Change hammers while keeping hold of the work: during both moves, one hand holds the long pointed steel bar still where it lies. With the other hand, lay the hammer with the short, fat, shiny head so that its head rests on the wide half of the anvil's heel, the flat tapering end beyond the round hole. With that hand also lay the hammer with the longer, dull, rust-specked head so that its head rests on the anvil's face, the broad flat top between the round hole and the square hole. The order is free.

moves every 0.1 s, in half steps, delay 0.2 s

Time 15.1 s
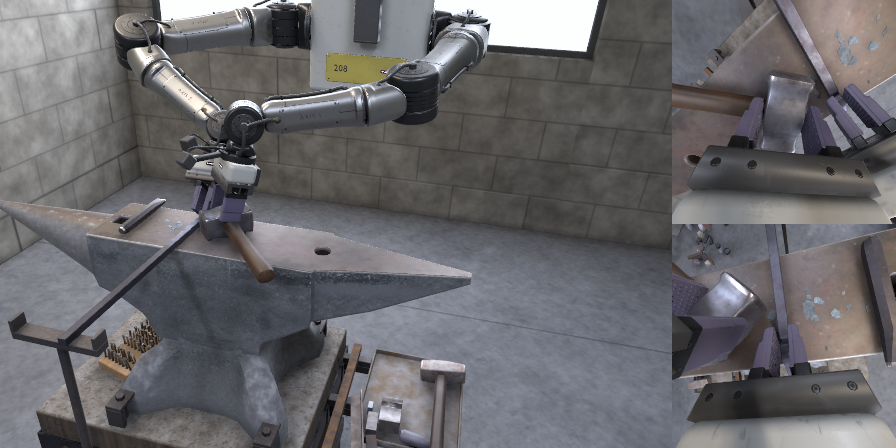C527 R438619491482571432403500525014e390549567 L452613479477597488453500588049e541557505

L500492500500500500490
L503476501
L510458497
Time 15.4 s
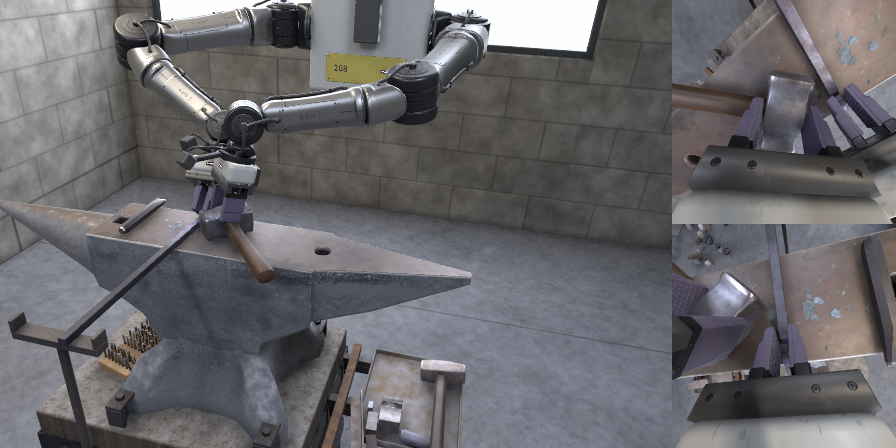C527 R438619491482571432403500525014e390549567 L452613479477597488453500588049e541557505

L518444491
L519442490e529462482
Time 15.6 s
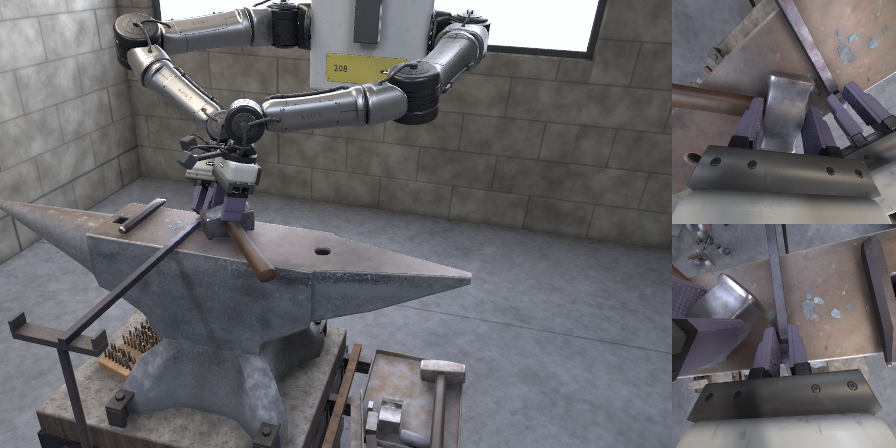C527 R438619491482571432403500525014e390549567 L453612479477597489453499588049e542557505

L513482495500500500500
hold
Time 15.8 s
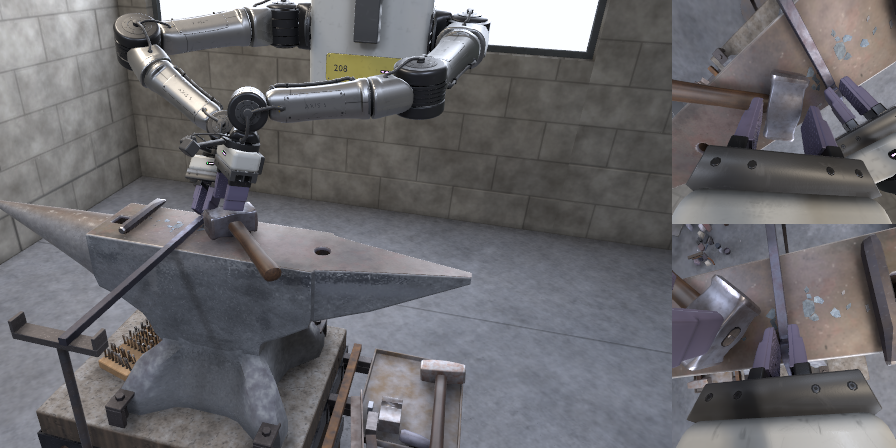C527 R438619491482571432403500525014e390549567 L455606478477597488453500588049e544554503

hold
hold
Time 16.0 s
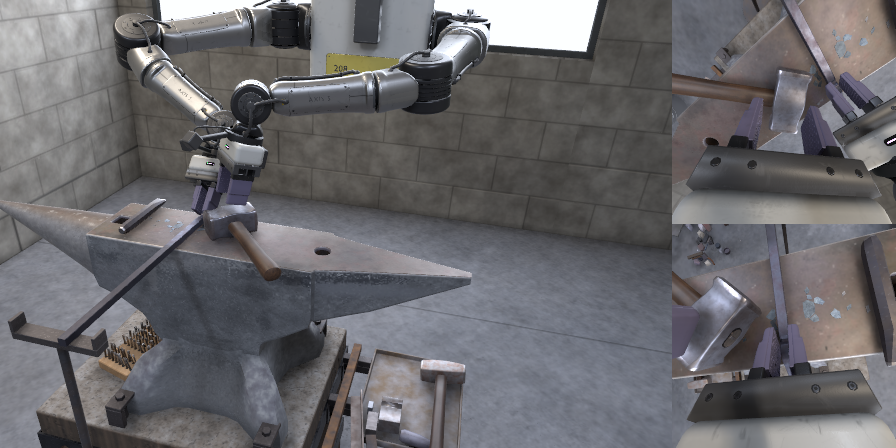C527 R438619490482571432403500525014e389549567 L456605478477597488453500588049e546551502

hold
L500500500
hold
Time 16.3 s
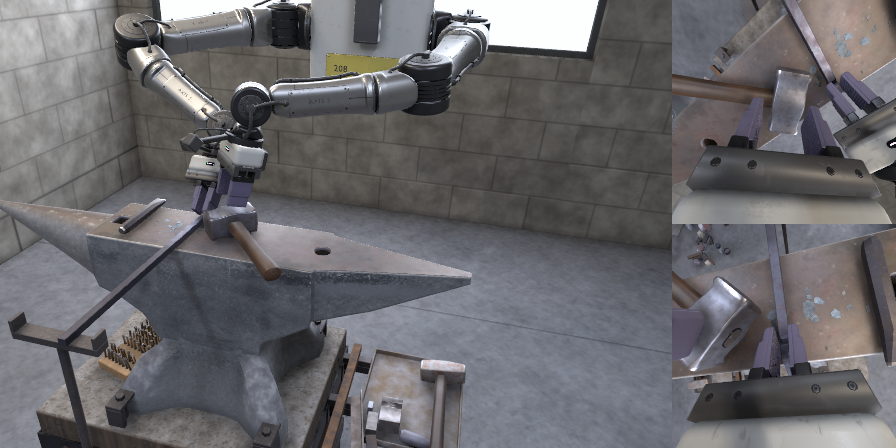C527 R438619490482571432403500525014e390549567 L456605478477597488453500588049e546552502

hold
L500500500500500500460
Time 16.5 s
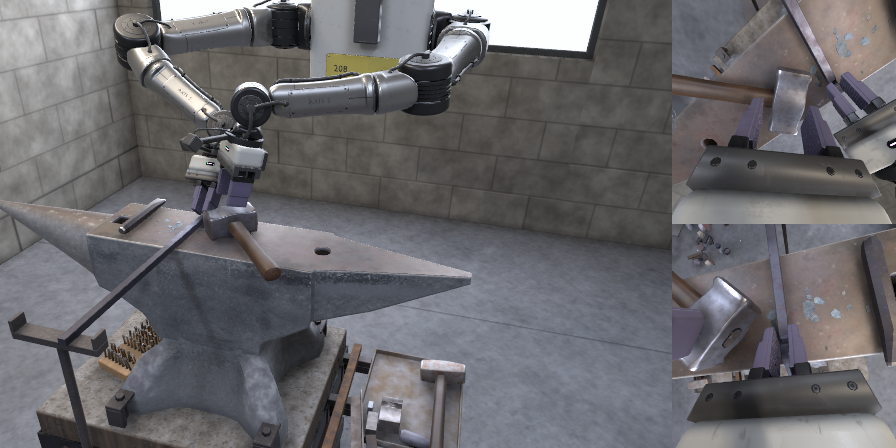C527 R438619490482571432403500525014e390549567 L456605478477597488453499588049e546552502

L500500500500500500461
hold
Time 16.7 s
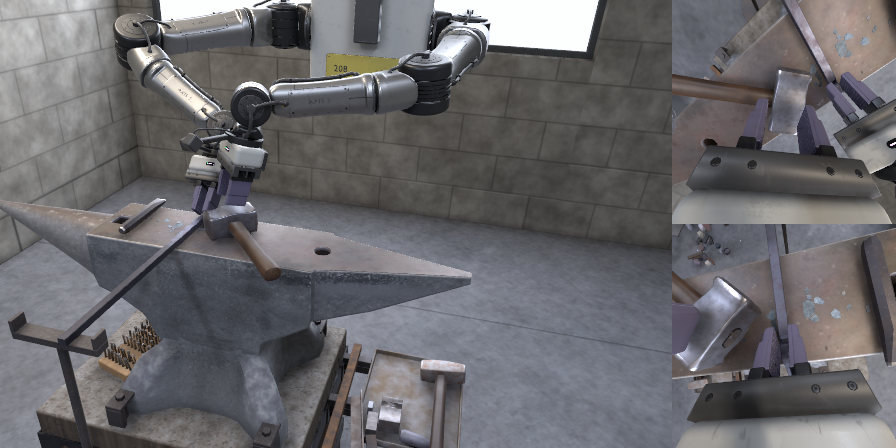C527 R438619490482571432403500525014e390549567 L456605478477597488453499588039e546552502

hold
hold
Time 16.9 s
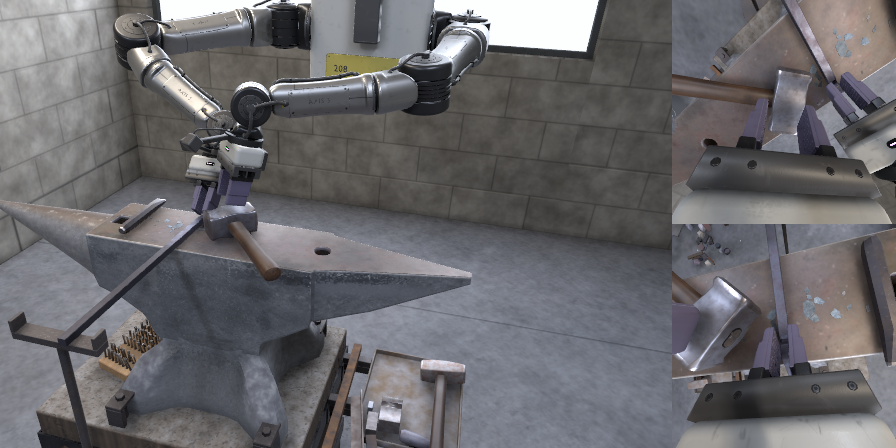C527 R438619490482571432403500525014e390549567 L456605478477597488453499588037e546552502

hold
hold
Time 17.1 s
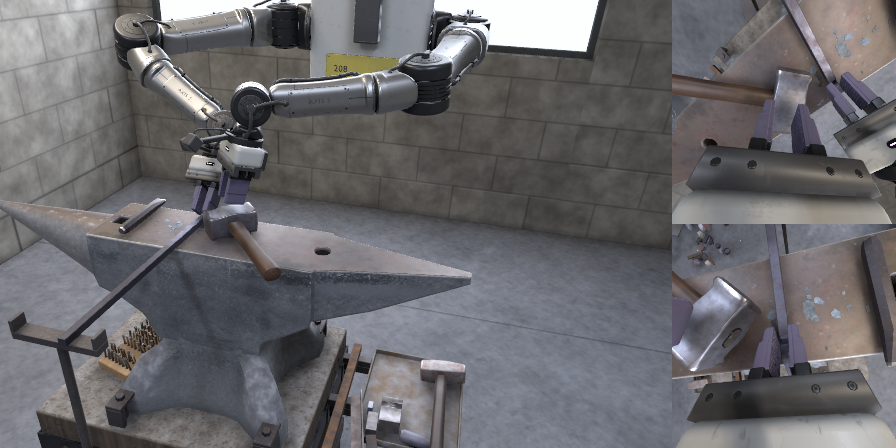C527 R438619490482571432403500525014e390549567 L456605478477597488453499588019e546552502

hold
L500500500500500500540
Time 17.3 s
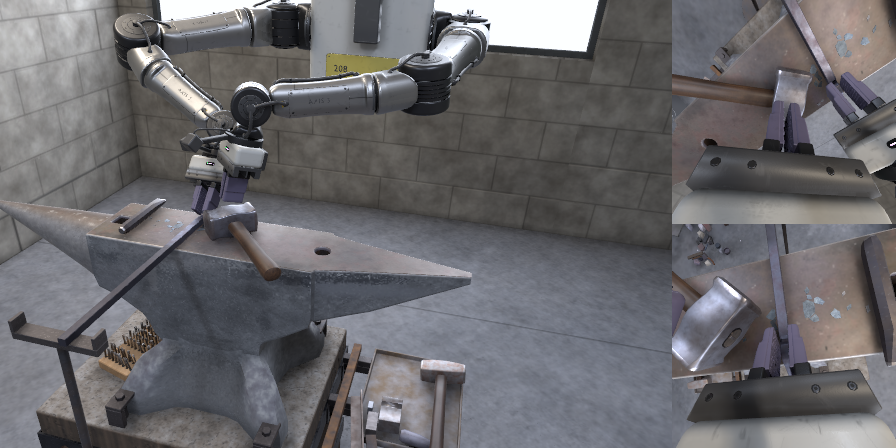C527 R438619490482571432403500525014e390549567 L456605478477597488453499588001e546552502

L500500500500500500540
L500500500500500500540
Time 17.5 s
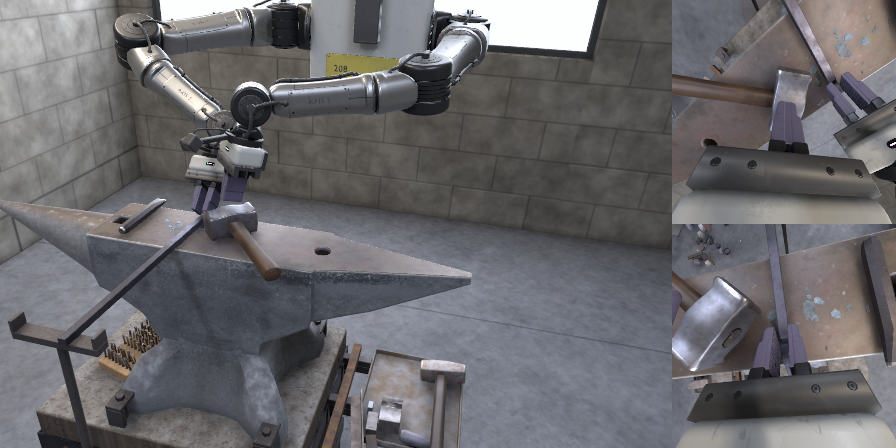C527 R438619490482571432403500525014e390549567 L456605478477597488453499588000e546552502

L500500500500500500540
L500500500500500500540
L500500500500500500540
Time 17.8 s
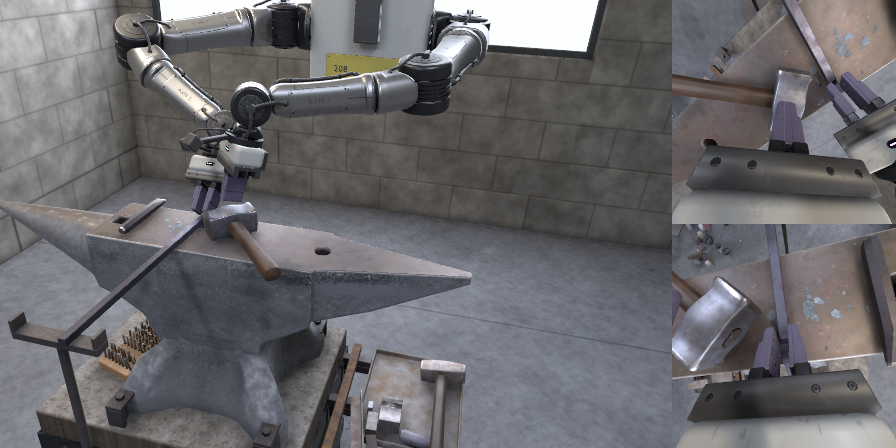C527 R438619490482571432403500525014e390549567 L456605478477597488453499588000e546552502

L500500500500500500540
L500500500500500500540
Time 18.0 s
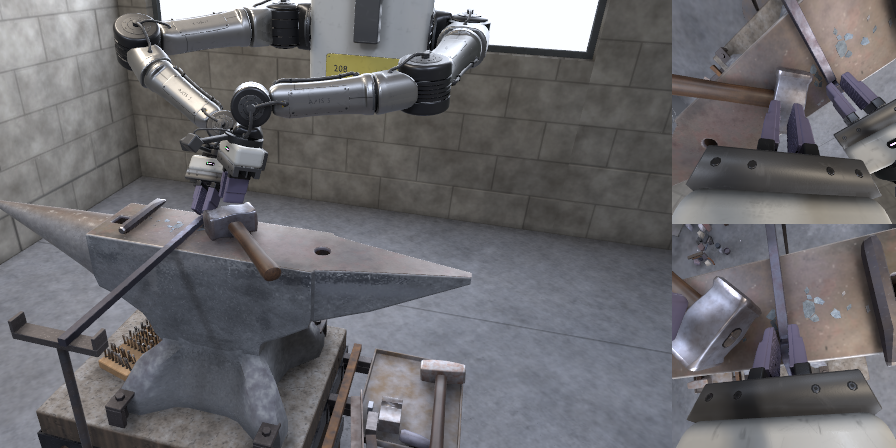C527 R438619490482571432403500525014e390549567 L456605478477597488453500588017e546552502

L498500501500500500533
hold
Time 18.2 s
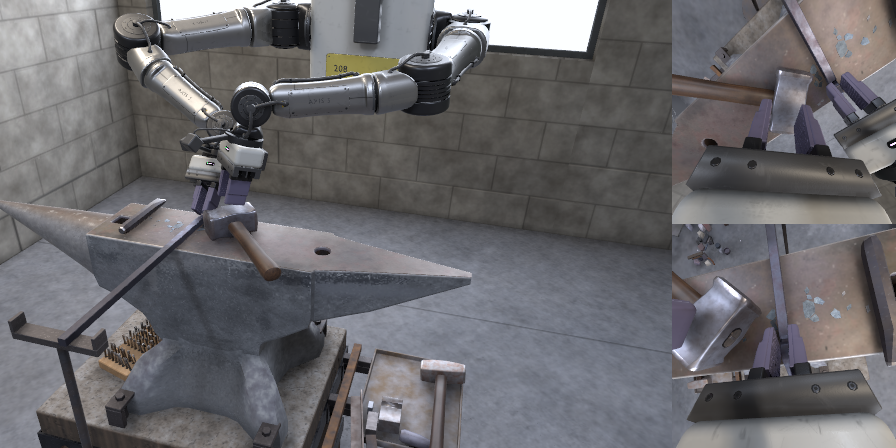C527 R438619490482571432403500525014e390549567 L456605478477597488453500588035e546552502

hold
hold
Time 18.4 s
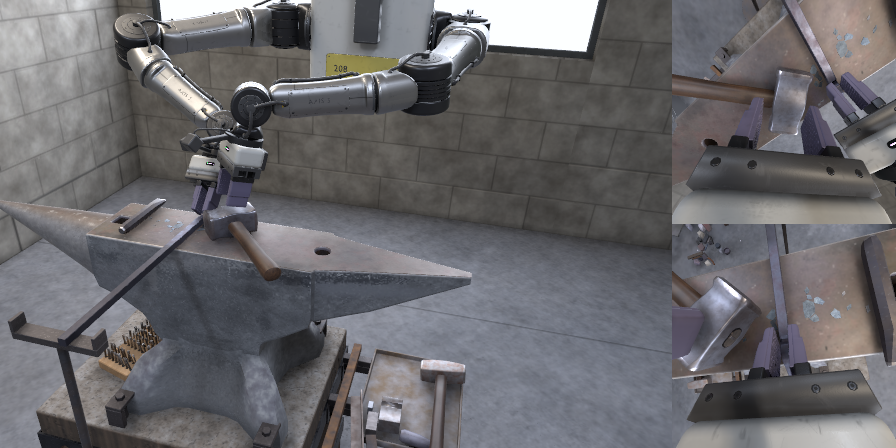C527 R438619490482571432403500525014e390549567 L456605477477597488453500588049e546552502

L501502502
L497512506
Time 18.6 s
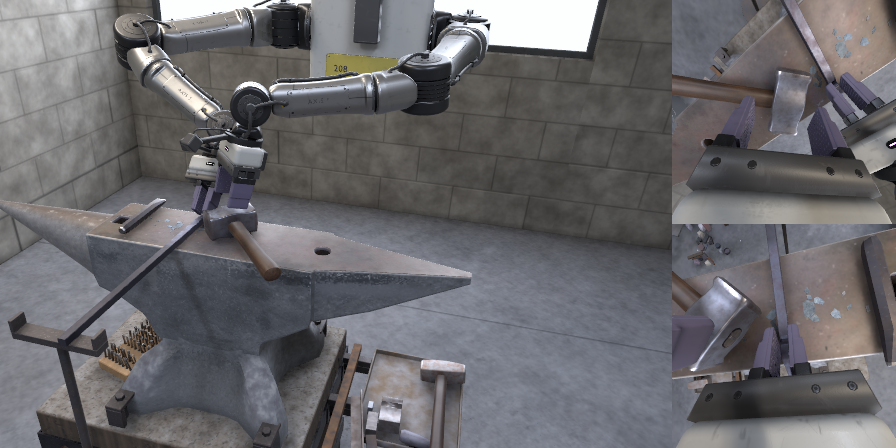C527 R438619490482571432403500525014e390549567 L456605478477597488453500588068e546552502

L491524509
L491530509497500499500
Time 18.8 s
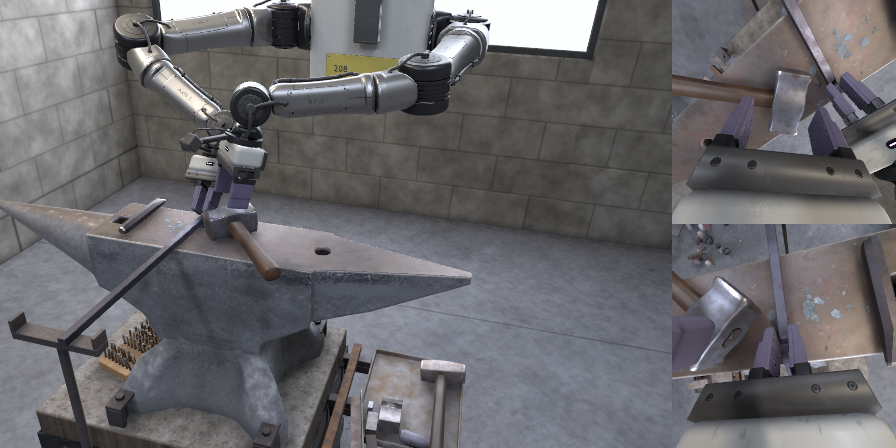C527 R438619490482571432403500525014e390549567 L456605478477597488453500588068e546552502

L497528506
L499526503500500500500
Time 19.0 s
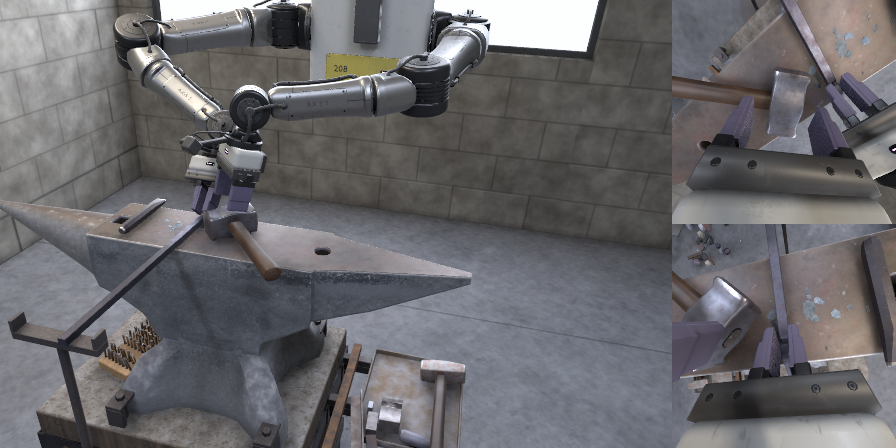C527 R438619490482571432403500525014e390549567 L455607479477597488453500588068e545554503

L500524500
L500514500
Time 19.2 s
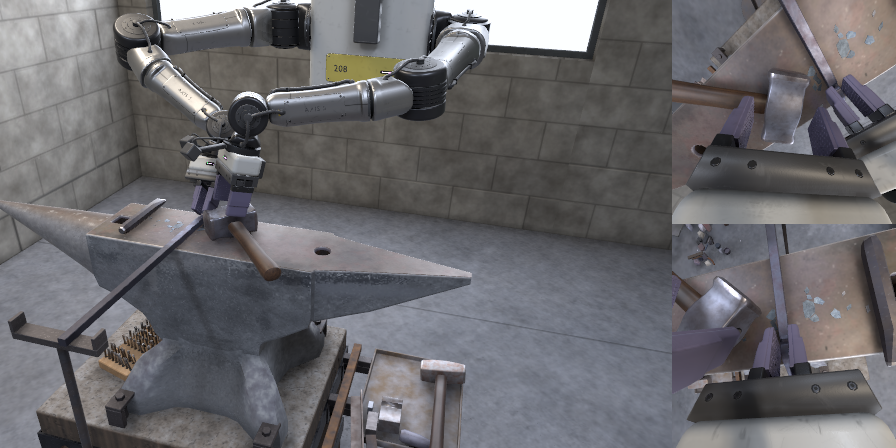C527 R438619490482571432403500525014e390549567 L455610479477597487453501588068e544555503

L500504500
hold
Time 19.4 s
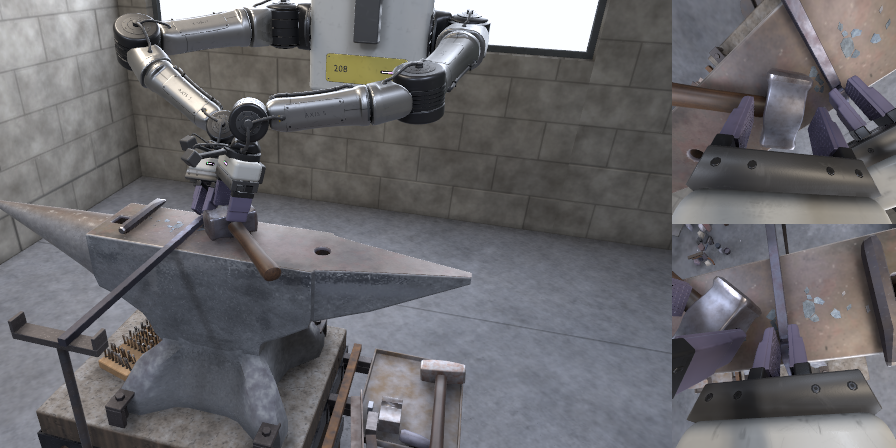C527 R438619490482571432403500525014e390549567 L455612479477597487452500588068e544557504

L500500500500500500460
L500500500500500500460
L500500500500500500460
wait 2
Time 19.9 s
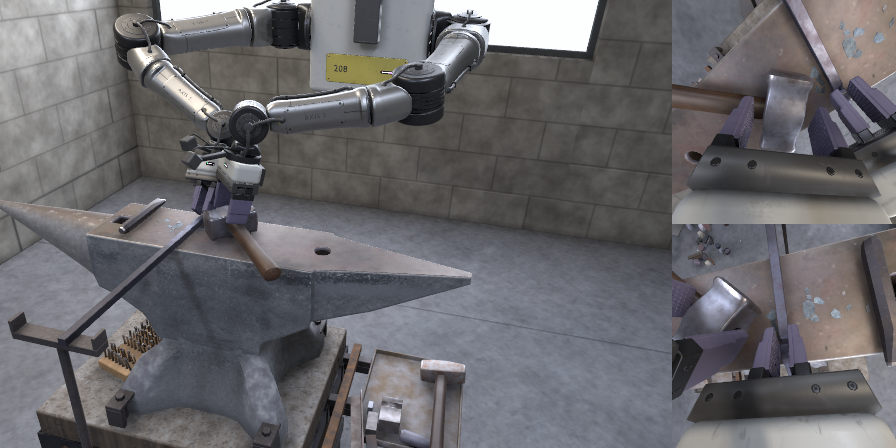C527 R438619490482571432403500525014e390549567 L455614479477597487453500588068e544557504

L500500500500500500460
L500500500500500500460
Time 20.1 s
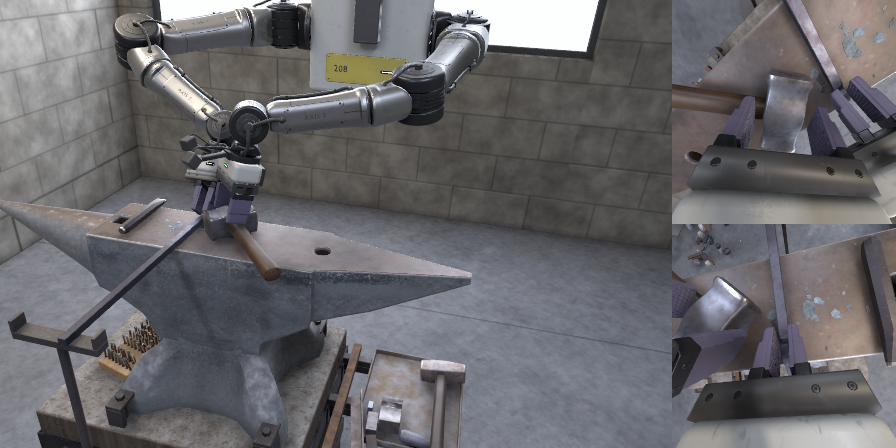C527 R438619490482571432403500525014e390549567 L455614479477597487453500588061e544557504

L499500503500500500490
L498492501500500500490
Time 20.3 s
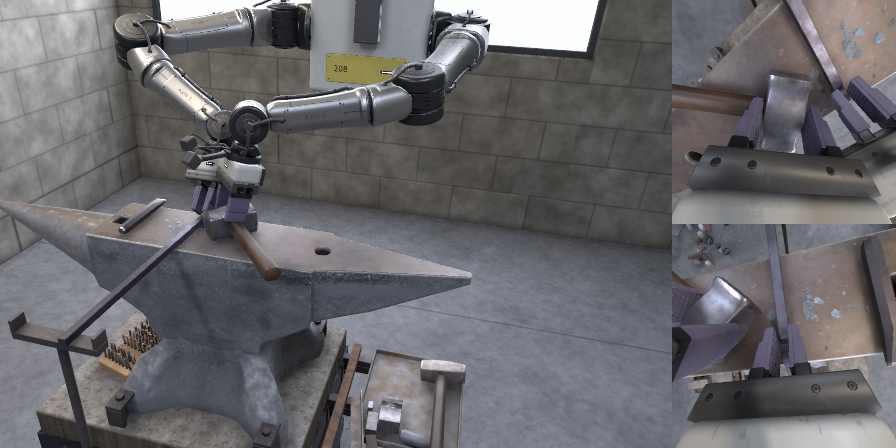C527 R438619490482571432403500525014e390549567 L455614479477597487453500588049e544557504

L498478501500500500490
L498462501
L499444498
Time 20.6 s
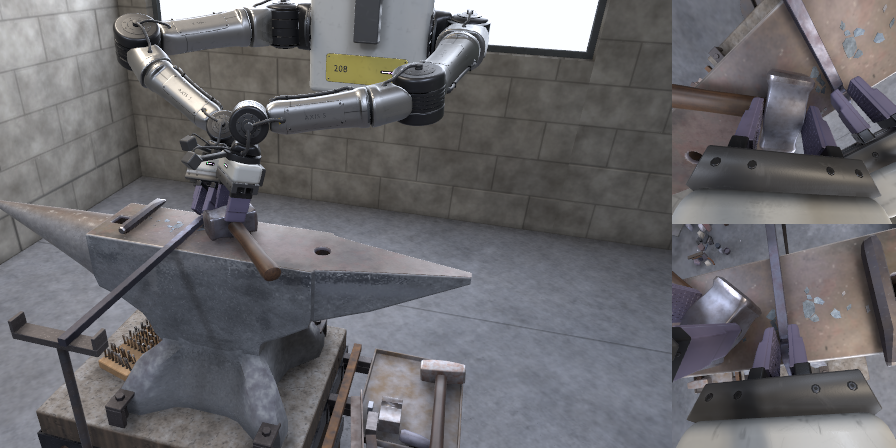C527 R438619490482571432403500525014e390549567 L455614479477597487452500588049e544557504

L500440496
L501458497e503472494
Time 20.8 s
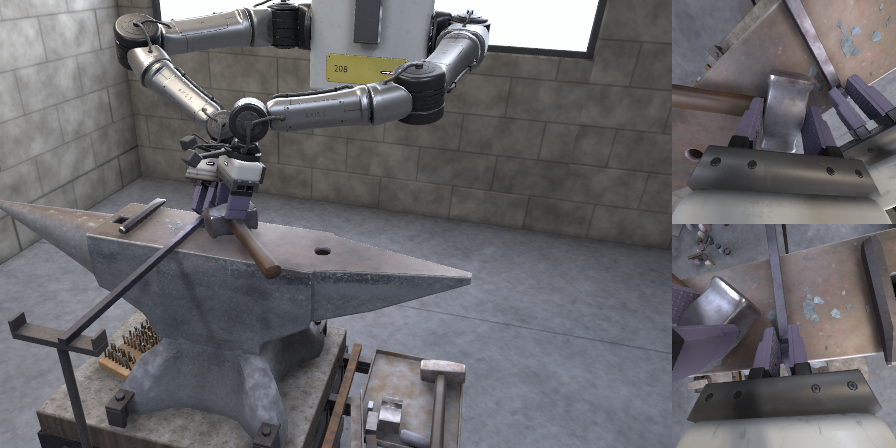C527 R438619491482571432403500525014e390549567 L455611480477597488453500588049e544556503

L499480498e503480496
Re501494497
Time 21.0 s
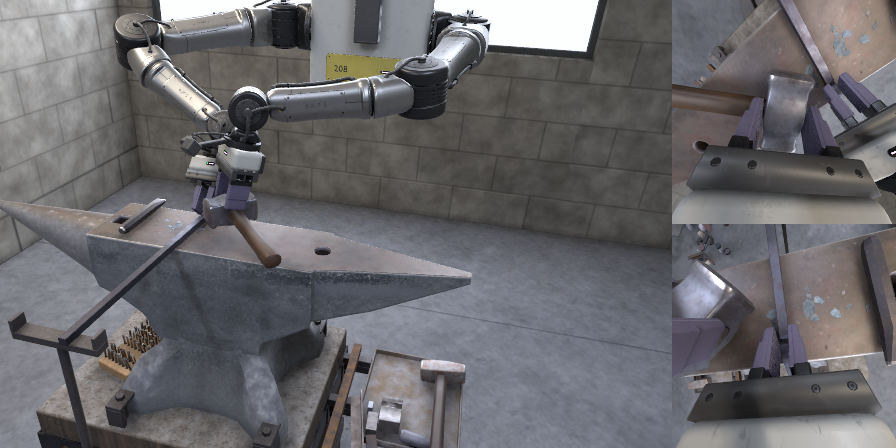C527 R438619491482571432403500525014e390549567 L455606480477597488452500588049e545554503

hold
hold
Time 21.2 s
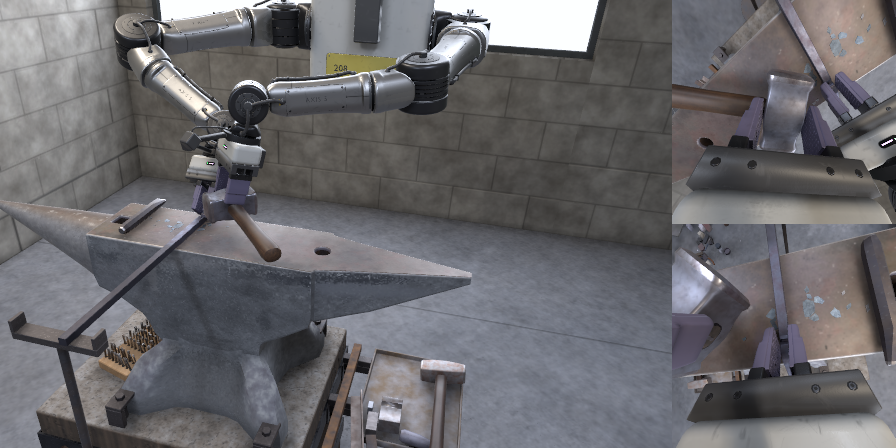C527 R438619491482571432403500525014e390549567 L455605480477597488453500588049e545552502

L499490498
hold
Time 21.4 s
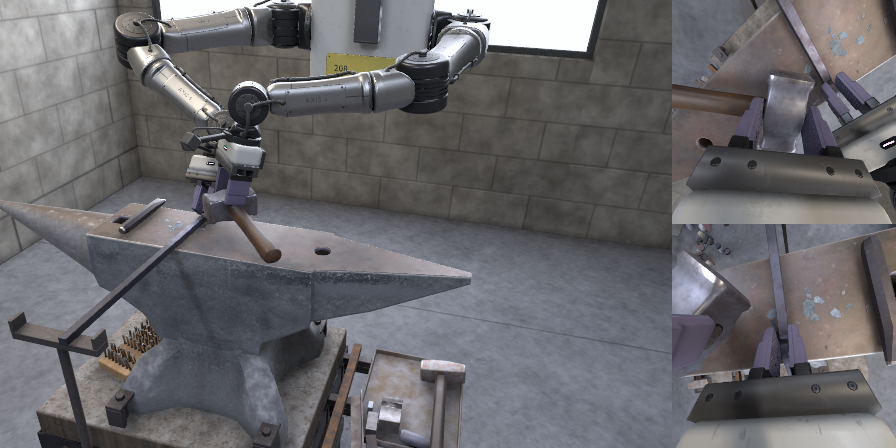C527 R438619491482571432403500525014e390548567 L455605480477597488452500588049e545551502

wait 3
L500488496
hold
hold
